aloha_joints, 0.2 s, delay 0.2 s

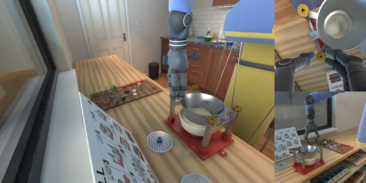R joints 94 28 -110 113 -72 -3 114, 658 -68 176, 0 0 -100, 51 86 0, 28, tips 0 -26 176, 15 24 177, -15 24 177. Torso joints 918. Base. Camera 1030 261 455, -44 -75 -49, -84 54 -6
[1.646, 0.484, -1.915, 1.967, -1.260, -0.060, 1.993, 0.19, 0.000, -0.026, 0.176, 0.015, 0.024, 0.177, -0.015, 0.024, 0.177, 0.918, 0.000, 0.000, 0.000]

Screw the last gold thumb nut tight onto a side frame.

[1.700, 0.468, -1.986, 1.966, -1.197, -0.029, 1.200, 0.19, 0.000, -0.027, 0.176, 0.015, 0.025, 0.177, -0.015, 0.025, 0.177, 0.917, 0.000, 0.000, 0.000]
